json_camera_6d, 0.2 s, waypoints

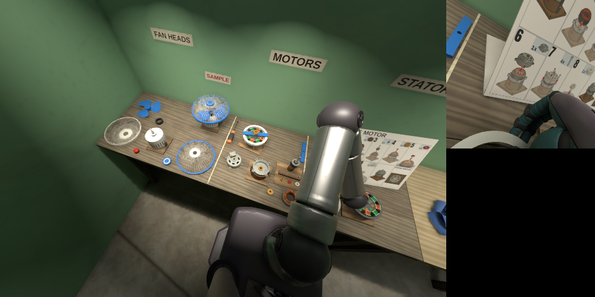R 544 208 831, 0 52 85, 65 -65 40, 7, tips 15 37 124, 23 59 125, 6 58 125, -10 40 60, -21 39 55. Base. Camera 874, 0 -52 -85
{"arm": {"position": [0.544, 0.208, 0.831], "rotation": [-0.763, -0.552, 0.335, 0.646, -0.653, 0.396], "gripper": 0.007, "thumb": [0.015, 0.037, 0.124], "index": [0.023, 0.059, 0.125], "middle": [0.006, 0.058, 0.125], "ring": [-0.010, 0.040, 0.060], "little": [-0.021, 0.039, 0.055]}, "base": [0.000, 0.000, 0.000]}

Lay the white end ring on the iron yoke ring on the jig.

{"arm": {"position": [0.561, 0.179, 0.779], "rotation": [-0.763, -0.553, 0.334, 0.646, -0.646, 0.406], "gripper": 0.000, "thumb": [0.017, 0.055, 0.118], "index": [0.022, 0.050, 0.123], "middle": [0.006, 0.051, 0.122], "ring": [-0.010, 0.041, 0.057], "little": [-0.021, 0.039, 0.053]}, "base": [0.000, 0.000, 0.000]}
